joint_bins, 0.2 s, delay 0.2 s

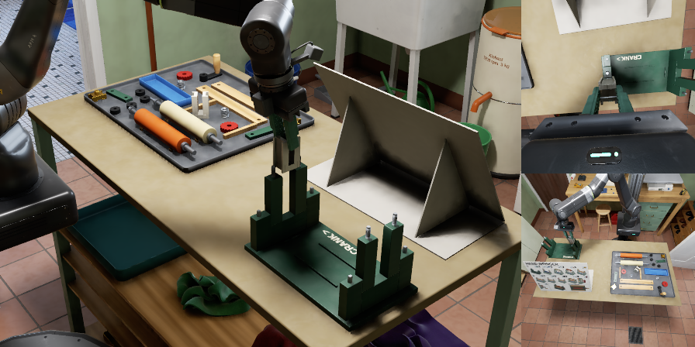R joints 49 43 57 9 73 -53, 451 -495 230, 20 1 -98, 3 -100 0, 29. Torso joints 499. Base. Camera -298 -1465 890, 50 70 -51, 81 -59 -1

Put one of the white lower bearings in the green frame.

128 129 130 128 125 127 44 128 128 128 128
